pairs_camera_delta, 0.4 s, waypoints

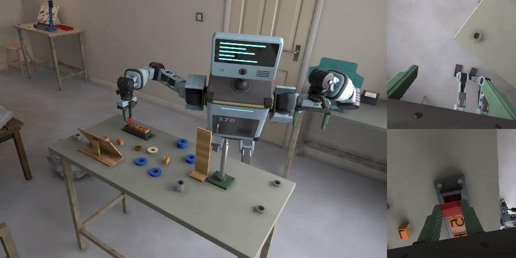R -377 -64 1677, -5 87 49, 54 -39 75, 32. L 497 -18 1254, -4 87 49, -99 -11 12, 110. Base. Camera 858, 5 -87 -49

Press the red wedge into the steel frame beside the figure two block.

R: position x=+0 y=+6 z=+4 grip=-10 | L: position x=+1 y=+0 z=+0 rotation rx=-0.1 ry=-0.2 rz=+0.3 | base forward=+0 left=+0 turn_left=+0.0
